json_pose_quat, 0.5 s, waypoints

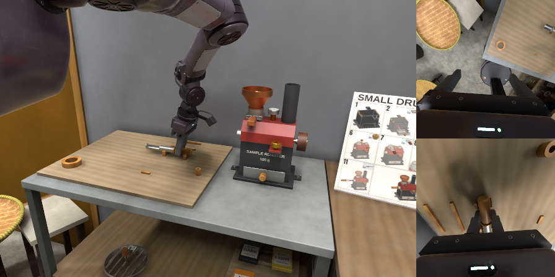R 598 -218 39, 5 21 -98, -96 26 0, 21. L 462 212 352, 0 0 -100, 0 -100 0, 110. Base. Camera -313 -365 439, 93 5 -36, 6 -100 2
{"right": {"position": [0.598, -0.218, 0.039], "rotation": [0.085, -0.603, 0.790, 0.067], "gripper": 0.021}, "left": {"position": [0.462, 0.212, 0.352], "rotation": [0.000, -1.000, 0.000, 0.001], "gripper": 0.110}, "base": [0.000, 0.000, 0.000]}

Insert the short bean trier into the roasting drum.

{"right": {"position": [0.597, -0.223, 0.075], "rotation": [0.073, -0.731, 0.677, 0.035], "gripper": 0.000}}
